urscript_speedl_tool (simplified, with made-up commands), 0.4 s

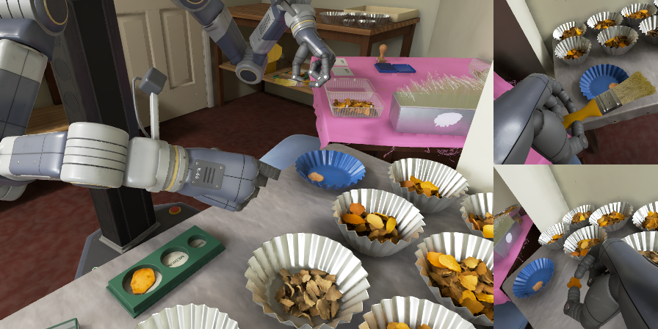R 8 284 463, 40 51 77, 89 -1 -45, 5, tips 17 32 107, 18 60 108, 7 45 64, -10 42 58, -22 41 52. L 135 263 787, -27 91 -31, -76 0 65, 3, tips 18 -34 106, 18 -58 107, 6 -45 62, -10 -43 56, -22 -42 51. Base. Camera 405, -1 51 86, 100 2 0

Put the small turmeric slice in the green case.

right: speedl(in_tool([-0.073, -0.040, -0.021, 0.05, -0.68, -0.03]), a=5)
right: rq_move(255)
right: set_thumb([0.000, 0.000, 0.000])
right: set_index([0.000, 0.000, 0.000])
right: set_middle([0.000, 0.000, 0.000])
right: set_ring([0.000, 0.000, 0.000])
right: set_little([0.000, 0.000, 0.000])
left: speedl(in_tool([-0.095, 0.102, -0.091, 0.06, -0.34, -0.13]), a=5)
left: rq_move(255)
left: set_thumb([0.000, 0.000, 0.000])
left: set_index([0.000, 0.000, 0.000])
left: set_middle([0.000, 0.000, 0.000])
left: set_ring([0.000, 0.000, 0.000])
left: set_little([0.000, 0.000, 0.000])
set_base([0.000, 0.000, 0.000])
